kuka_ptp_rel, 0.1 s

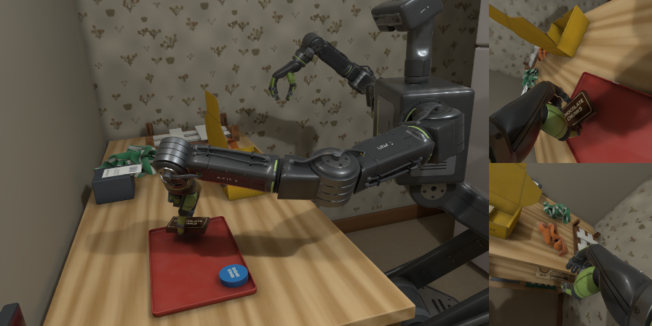R joints 83 90 -44 121 89 -87 31, 380 -391 201, 9 1 -100, 100 -1 9, 26, tips 15 26 124, 21 68 126, 4 67 125, -12 68 122, -27 70 109. L joints 84 39 -64 45 108 -88 -93, 616 296 48, 26 -2 -97, 8 100 0, 31, tips 15 -14 124, 15 -77 125, 6 -43 65, -10 -41 57, -22 -41 52. Torso joints 229. Base. Camera 382 1061 456, 11 -94 -33, -99 -8 -8

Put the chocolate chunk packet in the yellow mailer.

R: PTP_REL {A1 -0.04, A2 0.01, A3 -0.03, A4 0.03, A5 -0.03, A6 0.06, A7 0.02}
R: GRIP(25.8)
L: PTP_REL {A1 -0.44, A2 3.40, A3 -0.39, A4 7.86, A5 0.67, A6 2.10, A7 5.34}
L: GRIP(15.9)
L: SET_middle({middle_x 0.0, middle_y -1.0, middle_z -1.5})
L: SET_ring({ring_x -1.0, ring_y -0.8, ring_z -0.4})
